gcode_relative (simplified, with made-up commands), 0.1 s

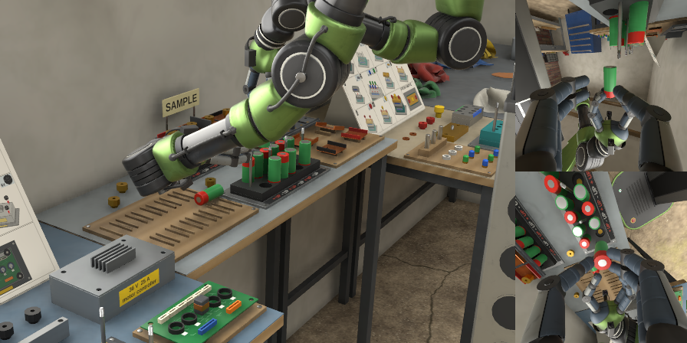R 404 -38 1033, 0 0 -100, -89 46 0, 17, tips 0 -17 144, 12 16 146, -12 17 147. L 425 28 989, -55 -83 -10, 82 -56 14, 34, tips 0 26 146, 12 -25 147, -12 -25 146. Base. Camera -150 1258 1463, 37 -85 -37, -91 -41 2

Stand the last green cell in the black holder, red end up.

T1 G91 G1 X-2.9 Y-19.8 Z0.9 A0.0 B0.0 C0.0 S2.2
T2 G91 G1 X-0.7 Y-0.6 Z0.2 A0.0 B-5.9 C-2.4 S34.3
